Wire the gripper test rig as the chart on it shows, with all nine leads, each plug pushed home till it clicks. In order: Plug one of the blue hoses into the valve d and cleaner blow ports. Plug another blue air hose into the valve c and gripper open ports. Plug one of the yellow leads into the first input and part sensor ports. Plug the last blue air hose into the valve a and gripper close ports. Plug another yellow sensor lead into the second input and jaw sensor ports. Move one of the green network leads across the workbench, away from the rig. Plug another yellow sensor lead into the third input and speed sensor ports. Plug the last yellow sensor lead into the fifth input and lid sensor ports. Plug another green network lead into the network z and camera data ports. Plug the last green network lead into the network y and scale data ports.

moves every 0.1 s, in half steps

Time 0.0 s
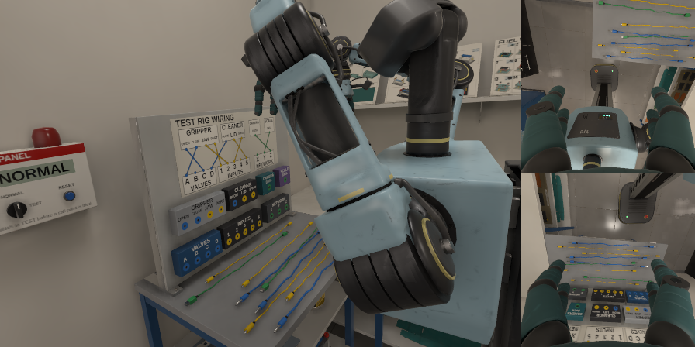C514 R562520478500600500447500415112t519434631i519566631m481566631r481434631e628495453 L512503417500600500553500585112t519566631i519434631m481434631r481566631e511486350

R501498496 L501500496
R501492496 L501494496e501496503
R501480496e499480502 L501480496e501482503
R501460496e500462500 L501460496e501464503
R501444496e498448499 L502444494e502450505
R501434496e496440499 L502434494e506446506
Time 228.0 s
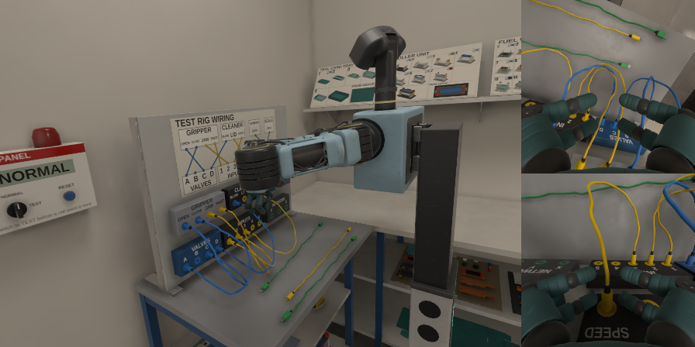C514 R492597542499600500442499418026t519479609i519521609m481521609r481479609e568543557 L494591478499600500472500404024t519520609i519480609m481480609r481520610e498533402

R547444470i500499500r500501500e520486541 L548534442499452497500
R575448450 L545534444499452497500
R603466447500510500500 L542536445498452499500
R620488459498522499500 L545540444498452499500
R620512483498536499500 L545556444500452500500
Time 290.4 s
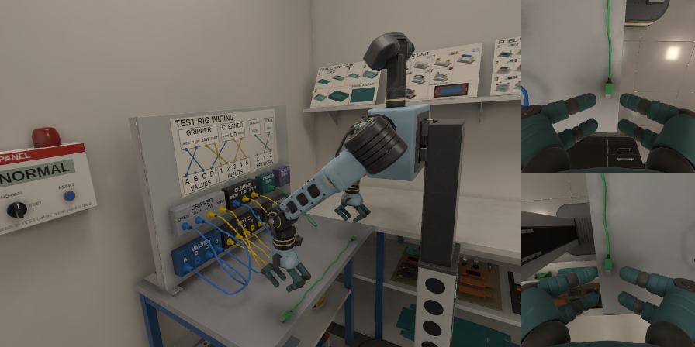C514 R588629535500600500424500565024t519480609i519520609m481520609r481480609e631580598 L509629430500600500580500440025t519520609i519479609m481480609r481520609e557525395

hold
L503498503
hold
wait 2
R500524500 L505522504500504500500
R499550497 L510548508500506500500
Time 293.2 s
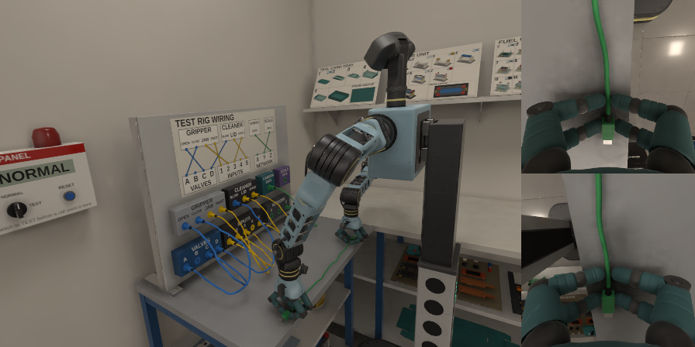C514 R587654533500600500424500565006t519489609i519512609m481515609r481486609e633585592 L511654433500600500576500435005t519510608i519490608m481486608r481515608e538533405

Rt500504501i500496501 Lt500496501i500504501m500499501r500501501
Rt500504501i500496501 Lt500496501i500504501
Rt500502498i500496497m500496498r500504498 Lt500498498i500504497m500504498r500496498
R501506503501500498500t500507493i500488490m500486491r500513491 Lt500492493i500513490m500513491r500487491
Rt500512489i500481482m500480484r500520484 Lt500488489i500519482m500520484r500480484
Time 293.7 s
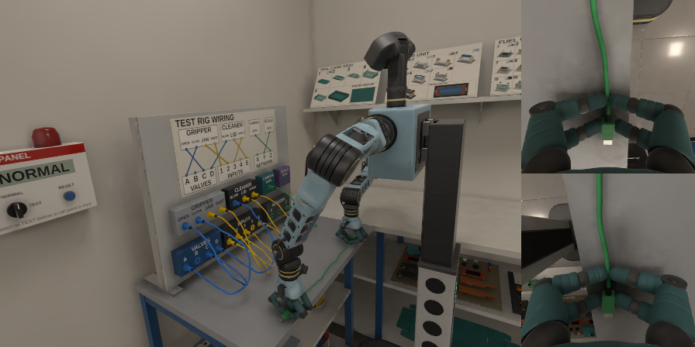C514 R587654533500600500424500565001t519492608i519509608m481514608r481487608e633585592 L511654433500600501576500435000t519508608i519491608m481486608r481514608e538533405

Rt500513488i500480481m500480482r500520482 Lt500487488i500520481m500520483r500480483
R502496501t500513489i500481482m500481483r500519483 L500496500t500487489i500519482r500481484
R502482501i500482483 L501482498
R502464501 L502464501m500518484
R502444501 L506442502
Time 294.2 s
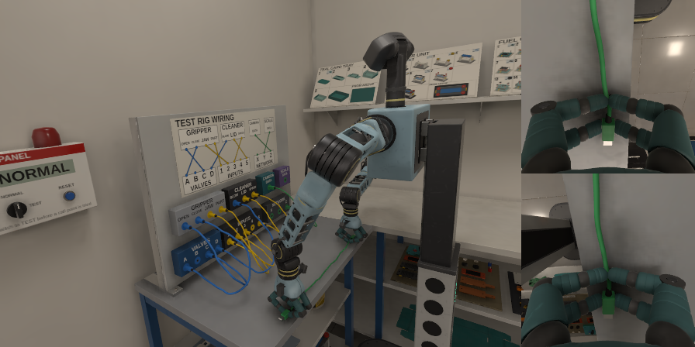C514 R586652533501600500424500565000t519493607i519507607m481513607r481488607e633584593 L511652432500600500576500435000t519507607i519493607m481488607r481513607e540532404

R503438499 L507436505
R501442496 L508440503
R501458498 L506456502i500518483
R499474497 L502474501
hold
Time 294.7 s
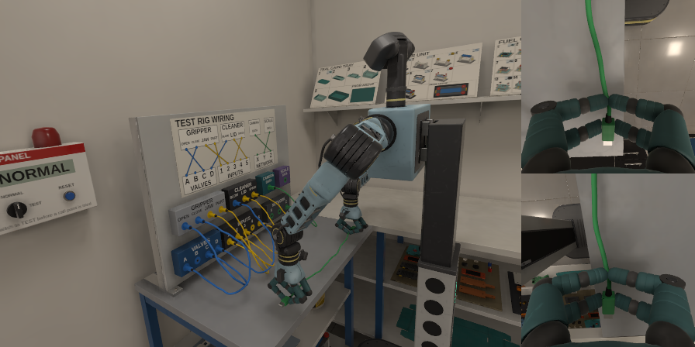C514 R586642533500600500424500565000t519493607i519507607m481513607r481488607e632583594 L512642433500600500576500435000t519507607i519493607m481488607r481513607e547528399

hold
hold
R504500501 L504498501
hold
R501496503500496500500 L506486502500502500500
R494486504500490500500e487490508 L509464505500508500500
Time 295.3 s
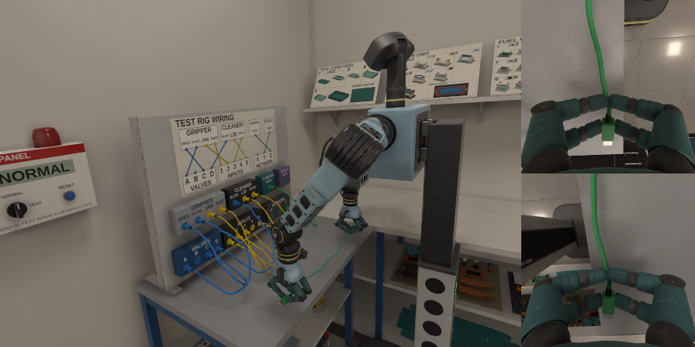C514 R586641533501600500424500565000t519493607i519507607m481513607r481488607e632583594 L512641433500600500575500434000t519507607i519493607m481488607r481513607e548528399

R487472508500482500500e479484512 L511434510500516500500
R480458514500474500500e473478516 L516402514499524502500
R477448517500468500500e470474519 L520380522499530502500t500488490e569454479
R475442523500464500500 L522368529499534502500i500517484e572452481
R475438529500462500500t500512490 L522374546500536500500e555464487
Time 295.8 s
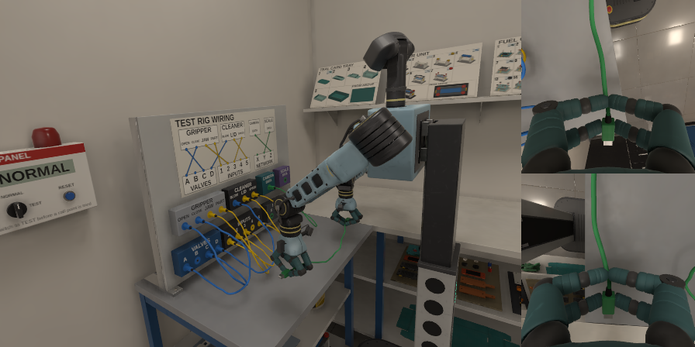C514 R581632536500600500413500549000t519493607i519507607m481513607r481488607e627579597 L515620437499600500563501422000t519506607i519494606m481488607r481513607e559521395

R477436541500458500500 L522388571500540500500
R482436551500456500500 L519412598500540500500
R488438559500456500500 L515436620500540500500
R492440565500458500500i500483484 L513452632500540500500
R493442568500458500500 L513462638500540500500
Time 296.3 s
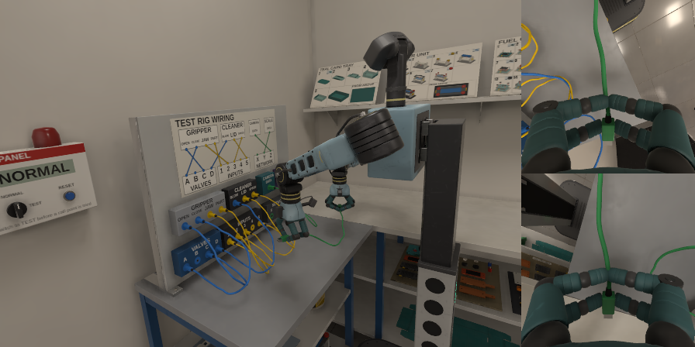C514 R578620547500600500402500521000t519494606i519506607m481513607r481488607e626570605 L517605458498600500539501408000t519506607i519494606m481488607r481513607e556521396

R496442566500458500500 L513466640500538500500
R496442566500460500500 L515466641500538500500
R498442567501460498500 L515466641501538503500
R497444569501460498500 L515468641501538503500
R495446568500460500500 L516470641501538503500
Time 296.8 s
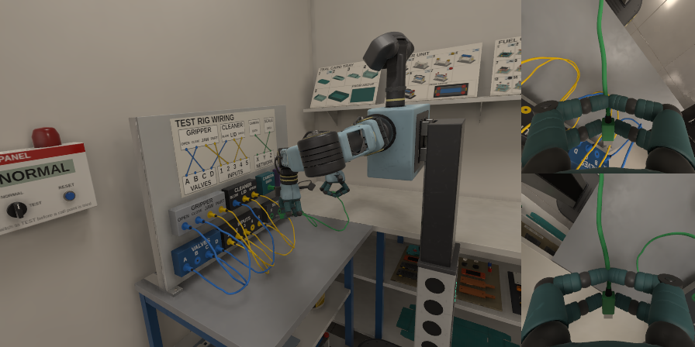C514 R576608560500600500400500493000t519494606i519505607m481513607r481488607e630560613 L519599485498600500514500401000t519506607i519494606m481488607r481513607e533530409

R495450568500460500500 L521474641502536501500
R493454568500460500500t500511491 L528478639502536501500e412536632
R493458568500462500500 L534482639502536501500e423526641
R493462568502462501500 L537484638501536503500
R493464568502462501500 L539486638501536503500
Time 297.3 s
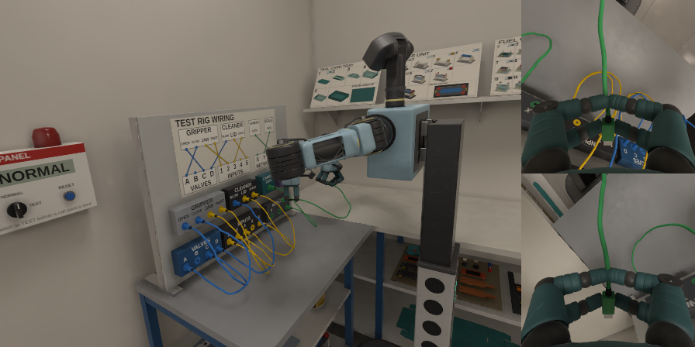C514 R574600574500600500406500466000t519495606i519505606m481513607r481488607e636552618 L524595514498600500489500401000t519506607i519495606m481488607r481513607e515537435

R491464567502462501500 L537486638501536503500
R491464567500462500500 L537488638502534501500
R491464569500462500500 L537488638502534501500
R491466569500462500500 L537488638502534501500e504500646
R491464569500462500500 L537488638504536501500e516494643
